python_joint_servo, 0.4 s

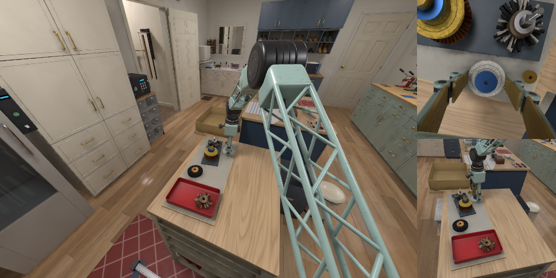R joints -26 53 79 0 48 -75, 866 400 35, 0 0 -100, 98 18 0, 87. Torso joints 154. Camera 61 243 719, 75 30 -59, 37 -93 0
arm.servo_j([-0.446, 0.928, 1.379, 0.001, 0.833, -1.311])
arm.gripper.move(0.087)
torso.move(0.154)

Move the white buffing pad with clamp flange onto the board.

arm.servo_j([-0.446, 0.928, 1.381, 0.001, 0.830, -1.312])
arm.gripper.move(0.100)
